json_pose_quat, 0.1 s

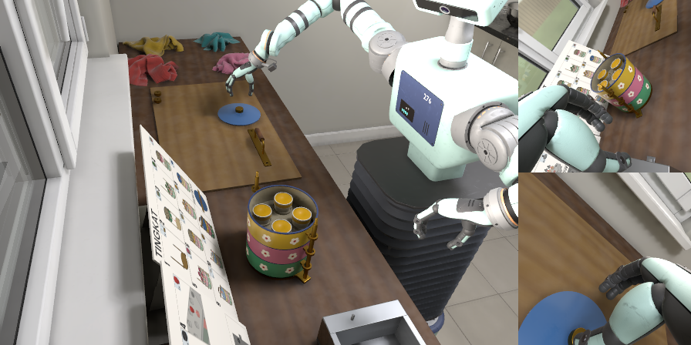R 462 -472 123, 0 2 -100, 98 -18 0, 53, tips 13 6 105, 18 72 106, 4 72 106. L 316 398 274, 6 -6 -100, -70 71 -9, 38, tips 13 -14 104, 18 -65 105, 4 -65 105. Base. Camera 781 778 796, -24 -74 -62, -96 27 5
{"right": {"position": [0.462, -0.472, 0.123], "rotation": [0.005, -0.770, -0.638, -0.005], "gripper": 0.053, "thumb": [0.013, 0.006, 0.105], "index": [0.018, 0.072, 0.106], "middle": [0.004, 0.072, 0.106]}, "left": {"position": [0.316, 0.398, 0.274], "rotation": [0.016, -0.378, 0.925, -0.040], "gripper": 0.038, "thumb": [0.013, -0.014, 0.104], "index": [0.018, -0.065, 0.105], "middle": [0.004, -0.065, 0.105]}, "base": [0.000, 0.000, 0.000]}

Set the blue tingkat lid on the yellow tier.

{"right": {"position": [0.459, -0.501, 0.094], "rotation": [0.001, -0.792, -0.611, -0.001], "thumb": [0.013, 0.007, 0.105], "index": [0.018, 0.072, 0.105]}}
